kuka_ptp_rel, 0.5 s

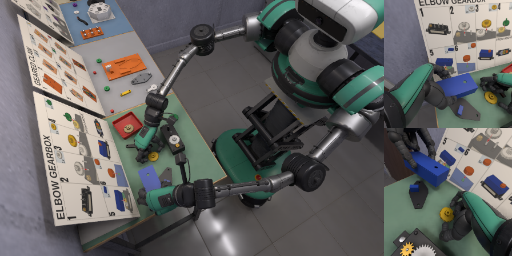R joints 87 24 -89 60 87 -39 26, 684 -37 -1, -9 35 -93, 96 26 1, 29, tips 16 16 107, 16 78 108, 6 43 74, -10 40 66, -22 39 59. L joints 70 17 -33 55 57 -60 25, 733 104 82, 0 -56 -83, -100 0 0, 46, tips 15 -16 124, 24 -77 125, 7 -77 125, -10 -43 55, -22 -42 51. Torso joints 221. Base. Camera 753 334 795, -28 -45 -85, -88 47 5

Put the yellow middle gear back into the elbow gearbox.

R: GRIP(18.7)
R: SET_thumb({thumb_x 0.1, thumb_y 5.6, thumb_z 0.5})
R: SET_index({index_x 1.3, index_y -9.0, index_z -0.7})
L: GRIP(31.5)
L: SET_thumb({thumb_x -2.0, thumb_y 12.3, thumb_z 8.5})
L: SET_index({index_x 0.6, index_y -6.3, index_z 2.9})
L: SET_middle({middle_x 0.4, middle_y -6.0, middle_z 3.0})
